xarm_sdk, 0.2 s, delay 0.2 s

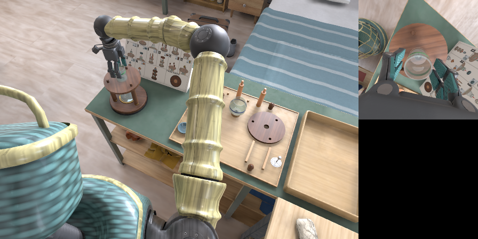R 816 115 243, 0 0 -100, 99 -15 0, 71. Camera 1 -215 1065, 54 3 -84, 3 -100 -2
arm.set_servo_cartesian([816.0, 115.1, 242.8, -179.7, -0.1, 81.6])
arm.set_gripper_position(538)

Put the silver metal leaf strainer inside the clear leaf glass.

arm.set_servo_cartesian([806.4, 96.3, 290.9, -179.7, -0.8, 80.5])
